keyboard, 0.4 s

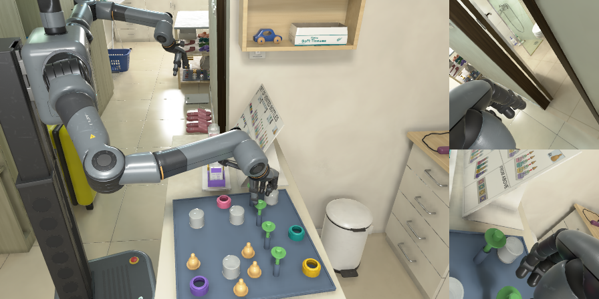R 111 658 839, 0 100 0, 54 0 84, 39, tips 17 18 124, 26 73 125, 6 74 125, -13 40 67. L -214 509 1632, 0 100 0, -35 0 -94, 96, tips 17 13 122, 29 -106 123, 6 -107 125, -18 -107 121. Camera 1627, 0 51 86, 100 0 0

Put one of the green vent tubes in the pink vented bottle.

R> f4 w1 x15 thumb 0 5 0 index -1 -9 0 middle 0 -6 0
